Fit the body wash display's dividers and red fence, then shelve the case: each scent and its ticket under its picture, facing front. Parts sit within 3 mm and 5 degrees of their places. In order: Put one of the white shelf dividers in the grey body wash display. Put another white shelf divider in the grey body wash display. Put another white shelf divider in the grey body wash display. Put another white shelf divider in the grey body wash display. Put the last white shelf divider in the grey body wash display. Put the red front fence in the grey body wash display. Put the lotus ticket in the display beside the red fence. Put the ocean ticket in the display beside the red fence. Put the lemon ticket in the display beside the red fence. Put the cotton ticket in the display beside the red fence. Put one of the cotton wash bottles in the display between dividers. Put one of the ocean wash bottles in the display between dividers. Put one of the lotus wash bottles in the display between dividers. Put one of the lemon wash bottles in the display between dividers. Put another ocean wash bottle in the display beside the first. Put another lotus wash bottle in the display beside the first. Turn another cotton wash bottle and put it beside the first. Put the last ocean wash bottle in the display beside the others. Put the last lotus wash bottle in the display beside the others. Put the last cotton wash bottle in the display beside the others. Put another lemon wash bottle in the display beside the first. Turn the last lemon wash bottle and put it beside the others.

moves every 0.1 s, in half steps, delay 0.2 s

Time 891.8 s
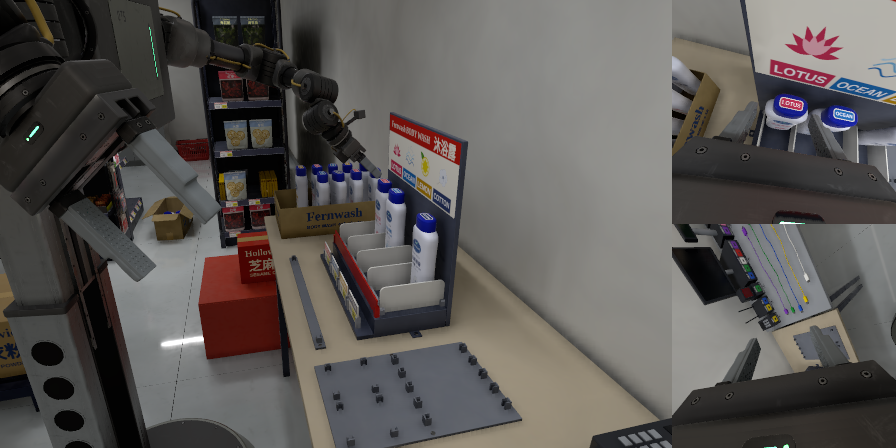C522 R468537327564577492424564510070e371495307 L521584555567572516523500403072e446516600

L427512592
L429512591500502500500
L430512589500502500510
L429514587
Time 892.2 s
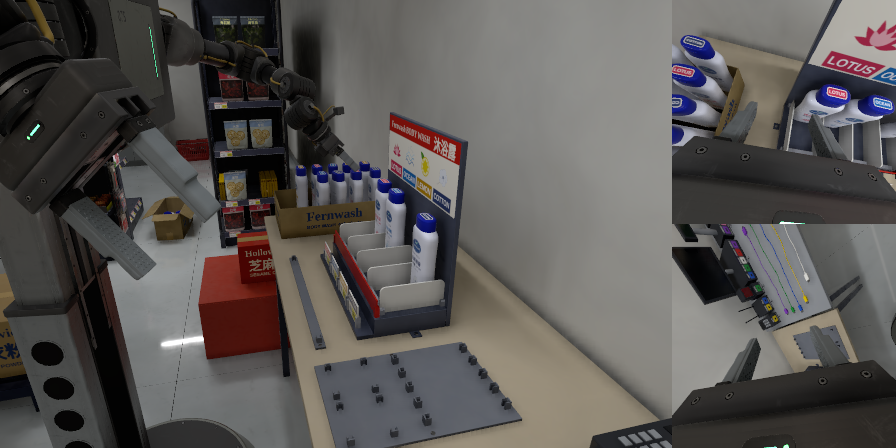C522 R468537328564577492424564510070e371495307 L507586573567573515523500403072e424513613

L429516587
L430518589
L431518590498502501500
L430516589
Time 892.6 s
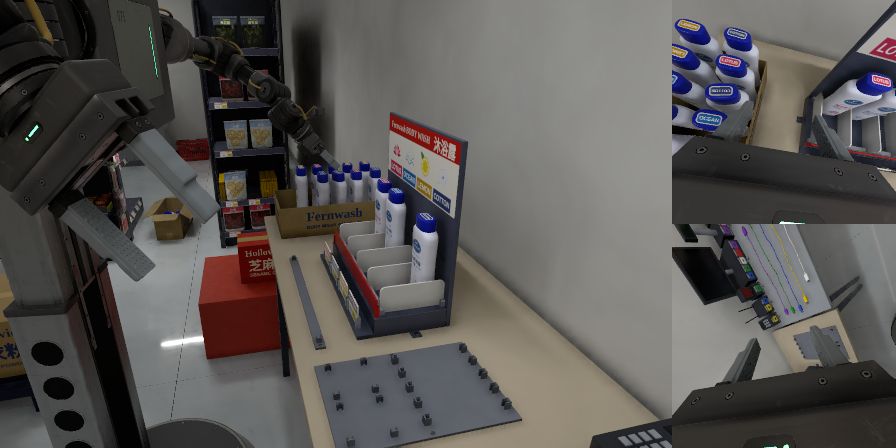C522 R468537327564577492424564510070e371495307 L493589591567573515522500402082e403508620

L430516589
L430516589
L430516589
L430518589
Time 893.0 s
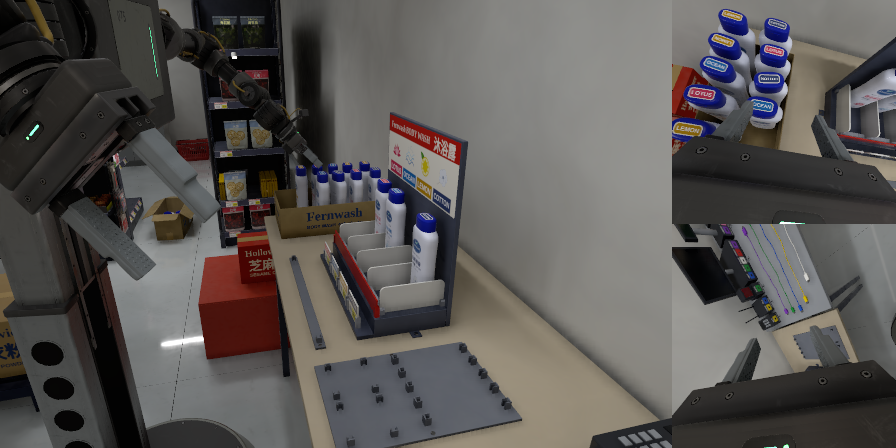C522 R468537327564577492424564510070e371495307 L479592609567573514521500402082e387501622

L432518588
L433516585500502500500
L445512572
L458510551
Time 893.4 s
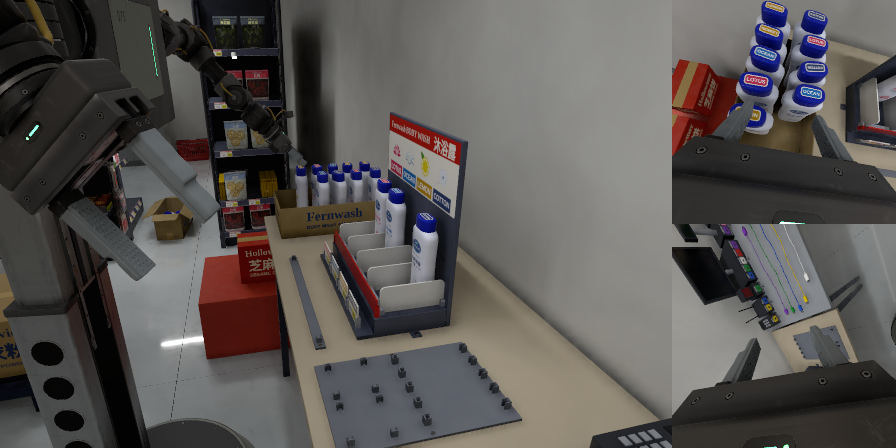C522 R468537327564577492424564510070e371495307 L465596627567573514521499402082e379496622

L477506529
hold
L499500503
hold
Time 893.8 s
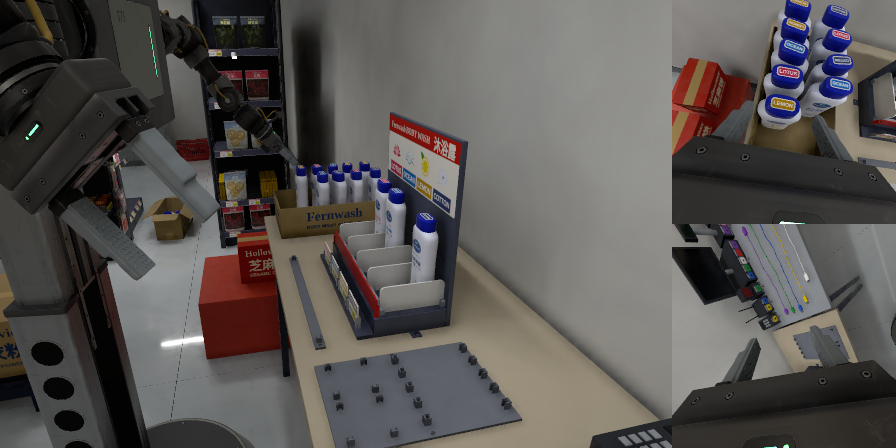C522 R468537327564577492424564510070e371495307 L459597634567573513520499402082e377494622

hold
L500500500
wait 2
L507510501500498500500
L514522503
L523538504500498500500
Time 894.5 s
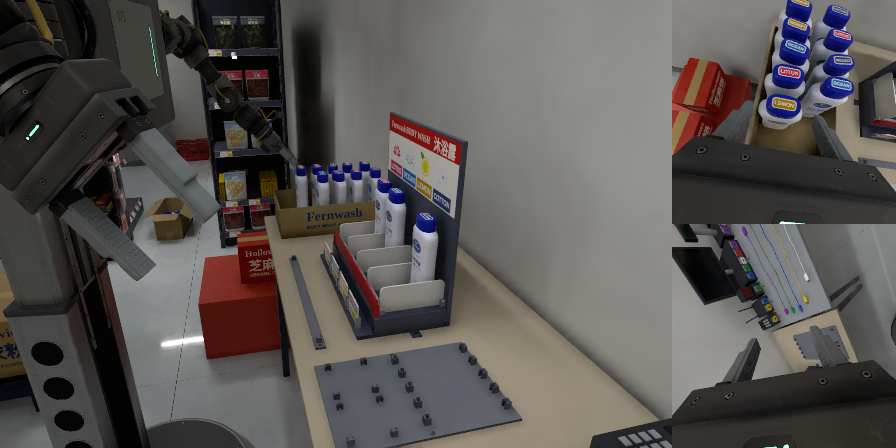C522 R468537327564577492424564510070e371495307 L460598635567573514521500402082e378495622

L526544507
L526542507
L519528505
L511514500
